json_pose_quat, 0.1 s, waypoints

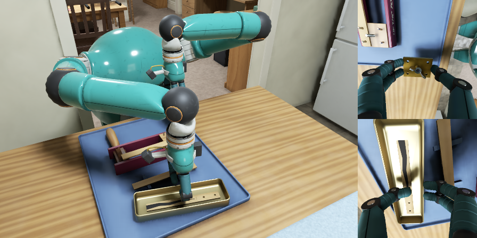R 661 -113 29, -1 0 -100, -96 27 1, 21, tips 0 -19 130, 12 19 131, -12 18 131. L 388 12 90, 1 -1 -100, -100 5 -1, 53, tips 0 36 146, 12 -35 146, -12 -35 146. Base. Camera 1054 -324 531, -73 39 -56, 48 88 -1
{"right": {"position": [0.661, -0.113, 0.029], "rotation": [0.003, 0.604, -0.797, -0.004], "gripper": 0.021, "thumb": [0.000, -0.019, 0.130], "index": [0.012, 0.019, 0.131], "middle": [-0.012, 0.018, 0.131]}, "left": {"position": [0.388, 0.012, 0.090], "rotation": [0.000, 0.689, -0.725, 0.005], "gripper": 0.053, "thumb": [0.000, 0.036, 0.146], "index": [0.012, -0.035, 0.146], "middle": [-0.012, -0.035, 0.146]}, "base": [0.000, 0.000, 0.000]}

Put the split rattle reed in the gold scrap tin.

{"right": {"position": [0.657, -0.112, 0.041], "rotation": [-0.002, 0.604, -0.797, -0.006], "index": [0.012, 0.018, 0.131]}, "left": {"position": [0.388, 0.011, 0.090], "gripper": 0.039, "thumb": [0.000, 0.024, 0.144], "index": [0.012, -0.026, 0.145], "middle": [-0.012, -0.027, 0.145]}, "base": [-0.001, 0.000, 0.000]}
